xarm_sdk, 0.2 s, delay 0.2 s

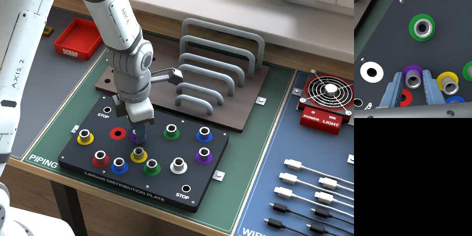R 477 -105 27, 0 0 -100, -81 -59 0, 30. Camera -251 -409 939, 64 19 -74, 27 -96 -1
arm.set_servo_cartesian([476.7, -105.1, 26.8, -180.0, -0.3, -53.9])
arm.set_gripper_position(229)

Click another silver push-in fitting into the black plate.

arm.set_servo_cartesian([476.5, -104.8, 39.9, -180.0, -0.3, -53.9])
